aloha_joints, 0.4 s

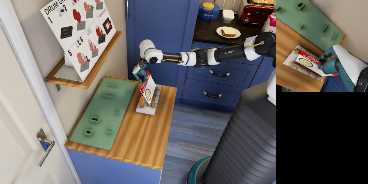R joints 25 47 81 38 -99 32, 427 -544 143, -33 28 -90, 67 -60 -44, 0, tips 16 38 124, 24 51 126, 8 51 124, -10 43 56, -22 42 51. Torso joints 446. Base. Camera 874 289 979, -31 -64 -70, -90 44 0
[0.430, 0.825, 1.406, 0.659, -1.726, 0.564, 0.00, 0.016, 0.038, 0.124, 0.024, 0.051, 0.126, 0.008, 0.051, 0.124, -0.010, 0.043, 0.056, -0.022, 0.042, 0.051, 0.446, 0.000, 0.000, 0.000]

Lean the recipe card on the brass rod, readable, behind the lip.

[0.436, 0.825, 1.392, 0.676, -1.728, 0.555, 0.00, 0.018, 0.054, 0.118, 0.021, 0.042, 0.122, 0.006, 0.041, 0.119, -0.010, 0.043, 0.056, -0.021, 0.041, 0.052, 0.446, 0.000, 0.000, 0.000]
